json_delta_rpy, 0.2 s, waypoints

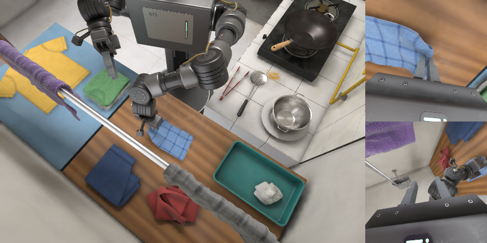R 502 -80 1173, 79 44 -42, -37 -20 -91, 45. L 526 4 829, 0 -1 -100, -29 -96 1, 8. Base. Camera 841 224 1751, -37 -9 -93, -22 98 -1

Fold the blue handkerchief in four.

{"right": {"position": {"x": 0.0, "y": 0.0, "z": -0.1}}, "left": {"position": {"x": -1.8, "y": -6.9, "z": -13.6}, "rotation": {"roll": 0.3, "pitch": -0.2, "yaw": 0.0}, "grip": 0.04}, "base": {"forward": 0.1, "left": 0.0, "turn_left": 0.0}}
